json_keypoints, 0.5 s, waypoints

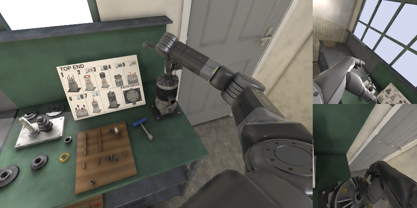R 556 -466 1037, 0 0 -100, 50 -87 0, 5, tips 18 32 107, 18 60 108, 7 45 64, -10 42 58, -22 41 53. L 281 351 1432, 71 -55 -43, -63 -78 -3, 96, tips 15 12 123, 21 -106 124, 4 -106 125, -13 -107 122, -28 -104 102. Base. Head -34 45. Camera 58 -45 1473, 58 -39 -71, -55 -83 0
{"right": {"points": [555.9, -465.5, 1156.6, 550.2, -454.8, 1036.6, 562.6, -476.5, 1036.7], "thumb": [17.7, 32.3, 106.7], "index": [18.3, 59.6, 108.1], "middle": [6.7, 44.8, 64.4], "ring": [-10.3, 41.7, 57.5], "little": [-21.6, 40.9, 52.5]}, "left": {"points": [195.9, 417.5, 1483.9, 245.0, 306.0, 1429.9, 317.5, 396.4, 1433.6], "thumb": [15.0, 12.0, 123.1], "index": [21.1, -105.7, 124.2], "middle": [4.0, -106.2, 125.3], "ring": [-12.6, -106.9, 121.5], "little": [-28.2, -104.4, 102.2]}, "base": [0.0, 0.0, 0.000], "head": [-0.587, 0.791]}

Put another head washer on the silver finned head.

{"right": {"points": [555.5, -465.8, 1152.5, 551.0, -457.3, 1032.5, 560.9, -474.6, 1032.5], "thumb": [17.4, 34.8, 104.6], "index": [19.1, 54.7, 105.8], "middle": [6.7, 44.9, 64.5], "ring": [-9.6, 41.1, 57.9], "little": [-20.8, 40.7, 53.1]}, "left": {"points": [195.7, 418.0, 1483.8, 244.9, 306.4, 1429.8, 317.4, 396.9, 1433.5]}, "base": [0.1, 0.5, 0.000], "head": [-0.573, 0.786]}
